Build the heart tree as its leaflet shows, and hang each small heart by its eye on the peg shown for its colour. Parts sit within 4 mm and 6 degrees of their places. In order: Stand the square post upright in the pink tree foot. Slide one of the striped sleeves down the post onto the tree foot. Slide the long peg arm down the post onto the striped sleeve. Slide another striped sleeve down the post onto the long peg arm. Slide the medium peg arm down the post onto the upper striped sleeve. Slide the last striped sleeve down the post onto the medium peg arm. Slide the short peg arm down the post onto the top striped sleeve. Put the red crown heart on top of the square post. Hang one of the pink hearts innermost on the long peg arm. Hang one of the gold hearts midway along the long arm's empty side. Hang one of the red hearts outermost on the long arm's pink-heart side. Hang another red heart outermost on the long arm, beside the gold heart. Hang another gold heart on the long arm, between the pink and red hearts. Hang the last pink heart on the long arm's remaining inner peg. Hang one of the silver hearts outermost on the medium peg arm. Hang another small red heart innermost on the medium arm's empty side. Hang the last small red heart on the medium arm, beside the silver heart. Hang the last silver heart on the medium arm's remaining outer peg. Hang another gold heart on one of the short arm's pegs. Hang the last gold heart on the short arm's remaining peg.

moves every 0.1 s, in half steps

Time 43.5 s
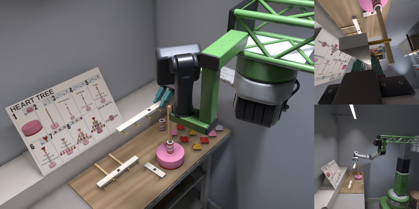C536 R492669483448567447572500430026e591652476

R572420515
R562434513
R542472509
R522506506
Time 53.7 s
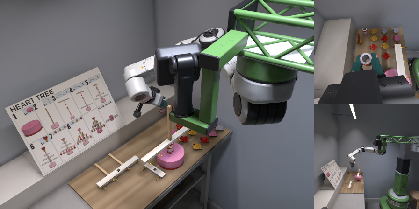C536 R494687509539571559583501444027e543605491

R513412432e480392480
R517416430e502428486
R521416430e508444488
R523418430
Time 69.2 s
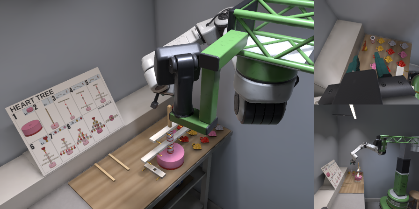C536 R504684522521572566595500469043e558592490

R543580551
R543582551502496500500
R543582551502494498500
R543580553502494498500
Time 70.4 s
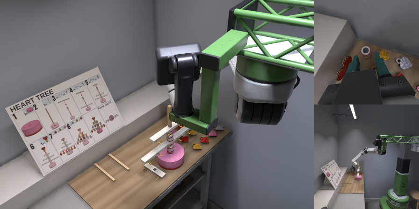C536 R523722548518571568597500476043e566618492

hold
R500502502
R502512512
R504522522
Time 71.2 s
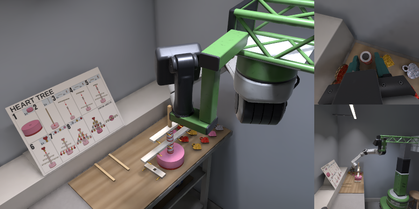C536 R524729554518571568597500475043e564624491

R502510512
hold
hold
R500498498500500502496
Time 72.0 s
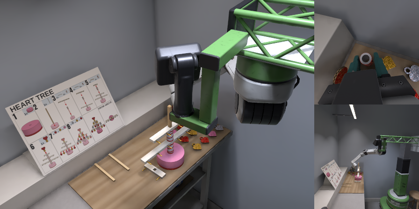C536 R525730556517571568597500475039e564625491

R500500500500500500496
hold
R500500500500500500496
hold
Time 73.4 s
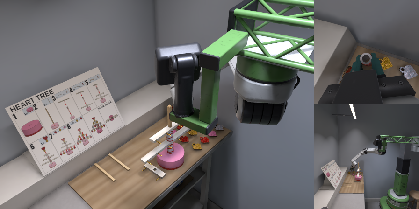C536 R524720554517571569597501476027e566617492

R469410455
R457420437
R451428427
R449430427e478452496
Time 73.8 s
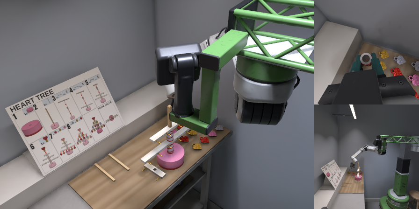C536 R515702542516571569597501476027e565603492

R449430427e474460497
R449428425
R452428423
R458430423
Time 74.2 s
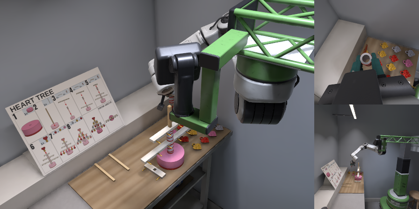C536 R505687527517571569597501476027e559593491

R466428419
R474428416
R482430414e480458486
R488430412e492480492
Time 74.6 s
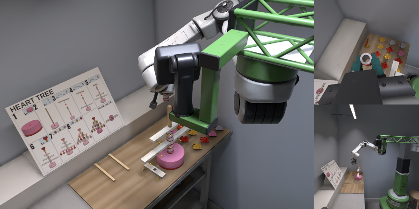C536 R499672509517571569597501476027e554583488

R498430412e496482492
R506432412e492470488
R512432410
R514434410
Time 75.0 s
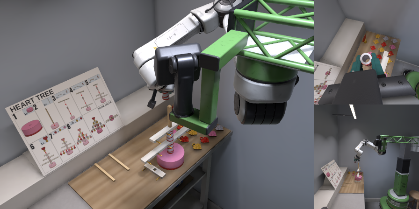C536 R499659492517571569597501476027e553576485

R514440416
R513452426
R507484452
R504514476
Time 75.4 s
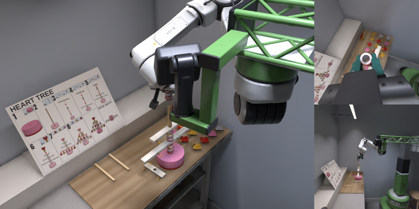C536 R501647475517571569597501476027e548570482

R502518492
R500506496
hold
hold
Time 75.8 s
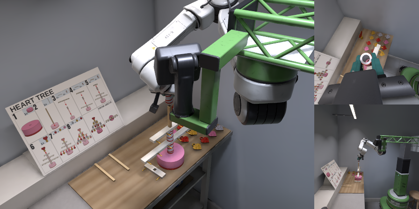C536 R501650474517571569597500475027e546571483

R500512504
R502522504500500498500
R502524504
R502518500
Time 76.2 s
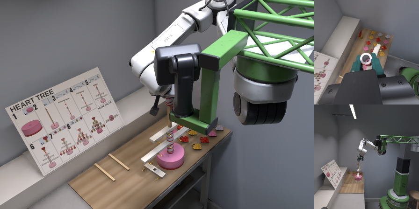C536 R502653474518571569597499476027e545574484

R500514500
R500518500
R500532500
R500550498
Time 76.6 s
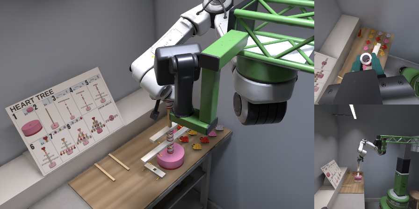C536 R502658474518571568597499475027e543577485

R498568498
R498578498
R500576498e466542505
R500566498e466528499
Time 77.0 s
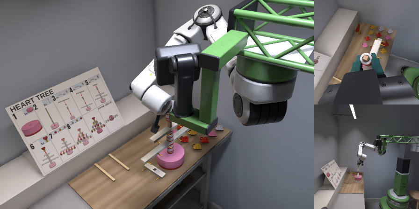C536 R501674474518571569597499475027e536588487

R500546498
R500530500
R500514500
hold
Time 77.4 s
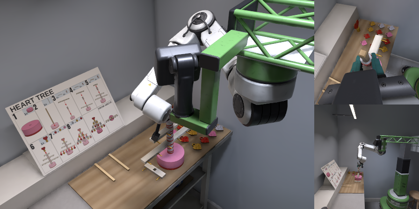C536 R501681474518571568597499475027e533592487

hold
R500500498500500500515
hold
hold
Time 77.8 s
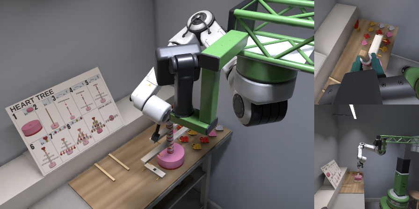C536 R501681474518570569597499475027e533592487

hold
hold
hold
R500498500
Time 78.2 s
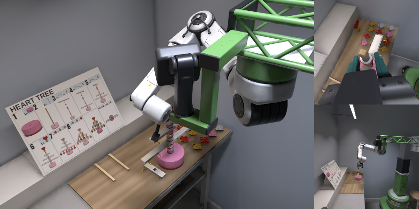C536 R501682474518571569597499475042e533592487

R498484488
R493468470500500500496
R487460460500508502500
R479458462500516502500e457466475
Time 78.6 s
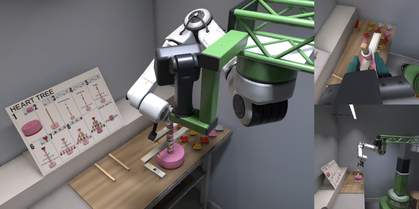C536 R499675468520571568596500472041e530590485

R476474478500526502500e460470477
R476496498498534504496
R478510510498538504500
R478510512498538504500e486514498
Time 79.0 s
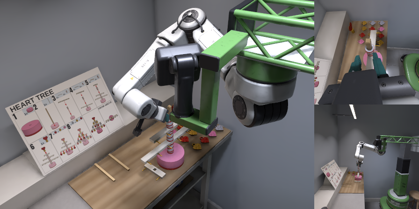C536 R495674467532572562588502452034e524588483

R476510512498538504500e480498490
R476510512498538504500e482502492
R476510510498538504500
R476512510500538504500
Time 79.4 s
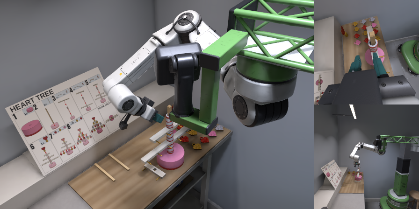C536 R489676470548574548568504426034e520590482

R476514508500536504500
R478516506498536506500
R480520506498538506500
R480522506500538504500
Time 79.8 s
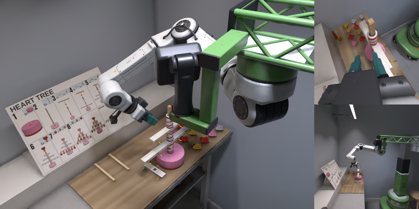C536 R484680472557576532544505410034e518596482

R482526502500536504500
R484530498498536504500
R486534498498538504500
R486538496498538504500
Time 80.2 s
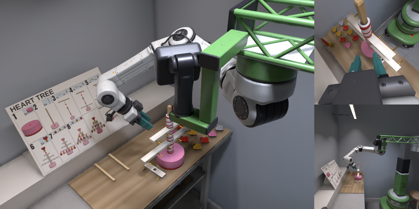C536 R480687472561578515517505402034e516604482

R488542494500538506500
R490544492500536506500
R492548490498536504500
R492552490498538504500
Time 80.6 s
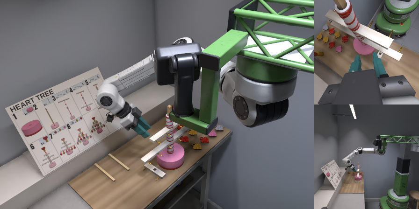C536 R478696470561579499493505400034e516614482

R492554490498538504500
R492554488500538506500
R492554486500538506500
R492554488498538504500
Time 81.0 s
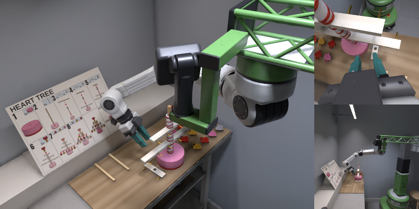C536 R476709467555581480461503408034e518624482

R492554488498538504500
R492556488500536506500e522554498
R496556488500534506500e524556498
R500558486498530504500
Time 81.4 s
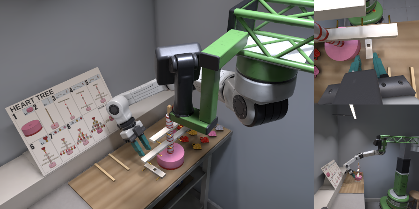C536 R475721465545583466439501421034e522635481

R506550486498520502500
R512538484500510502500
R510522490
hold
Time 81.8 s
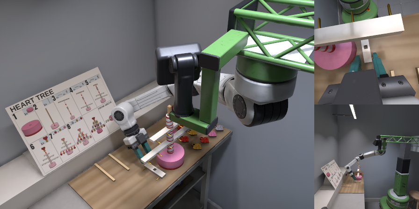C536 R476728462541583463433500426034e525641481

R500500500
hold
R500500500
R506510496
R512522490
R516526488
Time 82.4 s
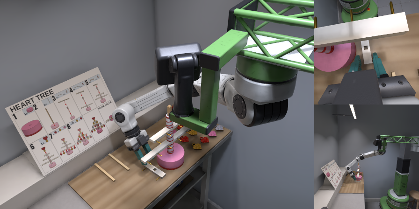C536 R478731461541583463433500426034e526643480

R514526488
R514524488
R512520490
R508512494
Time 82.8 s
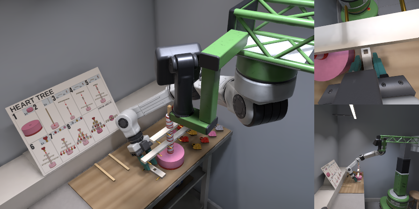C536 R480736459542583463433500425034e527646480

hold
hold
R500500500500500500466
hold
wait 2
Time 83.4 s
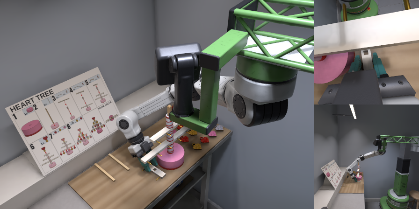C536 R481737458542583463433500425031e528646480

hold
hold
R500498500
R500480500
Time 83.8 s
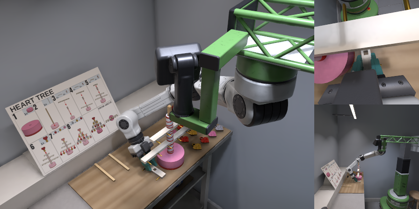C536 R481737458542583463433500425025e528646480

R500456500500498500500
R492442502500490500500
R482442504500478498500
R474462507500468498500
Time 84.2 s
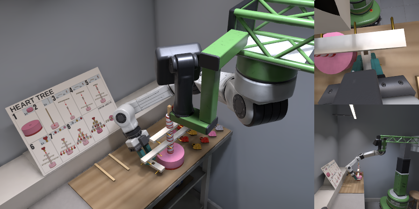C536 R479726459544583466439500420025e526639482

R470486507500464500500
R468500509500462500500
R468502509500462500500
R468498509500462500500
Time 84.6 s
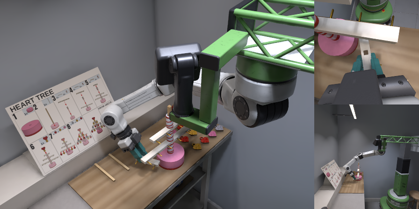C536 R472725461552583479464500407025e514637477

R466494511500462500500
R464478511500462500500
R462460513500462500500
R460434515502466500500
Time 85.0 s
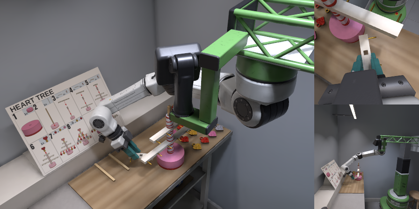C536 R465720464556583495491500400025e504633472

R462412517502468500500
R470398515500470500500
R480392510500474500500
R496392498500474500500
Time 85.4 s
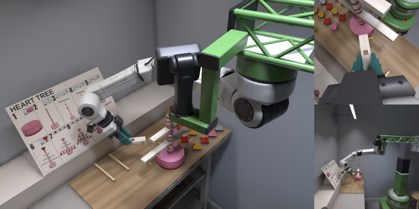C536 R458700467555583508514500401025e501618472

R514394486500474500500
R535402473500474498500
R549412465500476498500e532412515
R561420461498476498500e534412511
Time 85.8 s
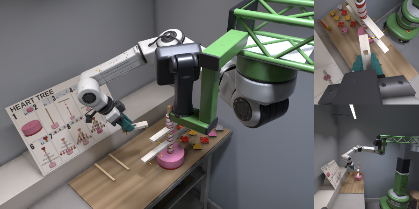C536 R463681463553583518531501405025e506600476

R567422463498476498500
R572424477500474498500
R574424499500470498500
R572428525498468498500
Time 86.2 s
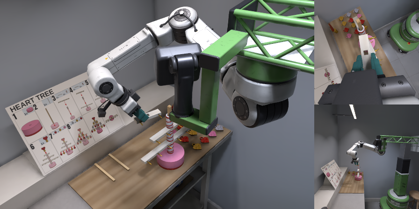C536 R479662457548583530552501415025e518584478

R571436547498466498500e594450524
R563448553500470500500e594462522
R557458549500476500500
R547474535500486498500
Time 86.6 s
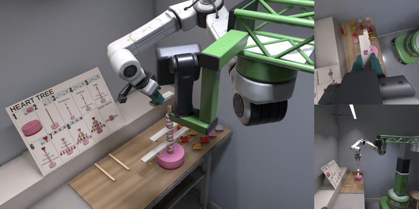C536 R493651467540583539570500428025e537574482

R538488521500494498500
R522496510
hold
hold
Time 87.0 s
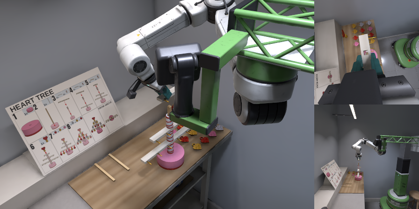C536 R498649470539583540572499430025e544572482

hold
R502514500
R502528500
R502536502
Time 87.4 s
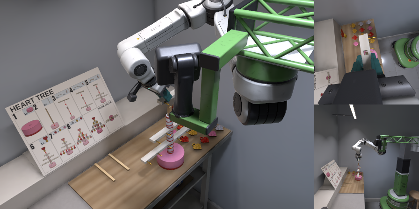C536 R498652470540583540572499430025e543573483

R502538502502498502500
R502534500
R502526500
R502520500
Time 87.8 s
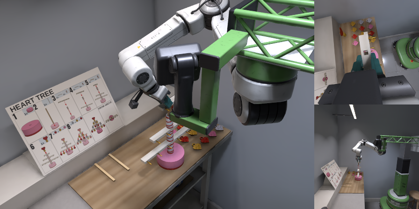C536 R499660470539583541572500431025e541578485

R500516500
R500514500
R500514500
R500518500
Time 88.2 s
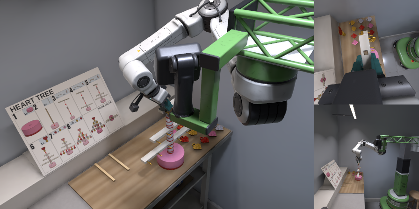C536 R499663470538583541572501431025e540580485

R500522498
R500524498
R500524498
R498526500
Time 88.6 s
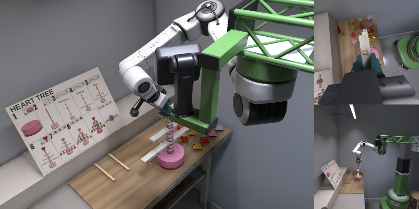C536 R499669470539583541572500431025e539583486

R498524500
R500522498
R502518498
R500510500
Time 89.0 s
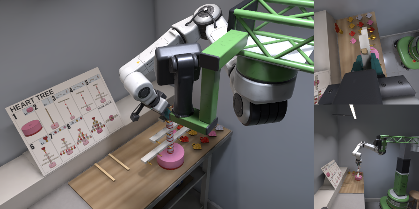C536 R499673470539583541572501431025e537587487

hold
hold
R500500500500500500513
hold
hold
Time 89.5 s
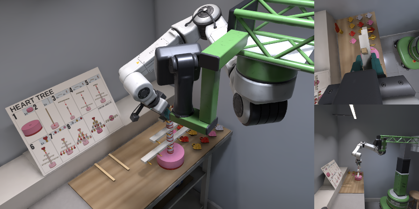C536 R498673470539583541572500431032e537587487

hold
hold
hold
R500496498
R492478490
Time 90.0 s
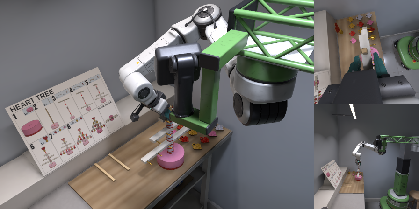C536 R498673470539583541572500431038e537587487

R482460482500500500486
R468444491
R460444511
R467476547498502500500
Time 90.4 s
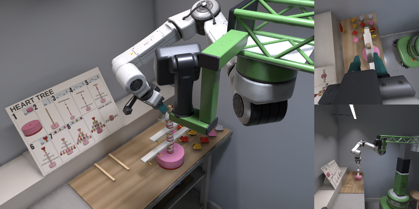C536 R492663469539583541572500431038e534581484

R480518578496502502500
R496548592496500504500
R506562588498500504500
R510566586496500504500
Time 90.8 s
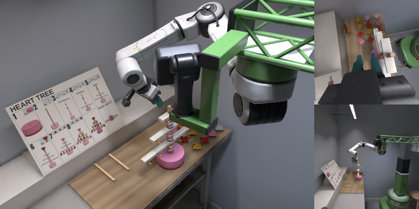C536 R490669484538584538571500430024e540586487

R512568586496500506500
R516566586494500508500
R518562586492500508500
R522558588490500510500
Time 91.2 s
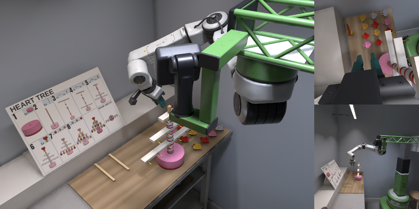C536 R493683502535587534571499429024e547596490

R524556590490500512500
R524552592492500510500
R522550592492498508500
R518550594494498508500
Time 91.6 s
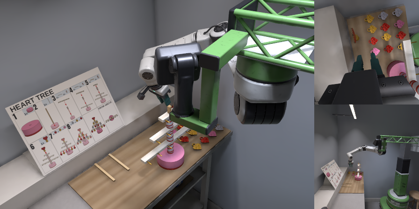C536 R498695522529592528571499429024e554605492

R516548594496496506500
R516548584496496504500
R515550570498498504500
R511546546
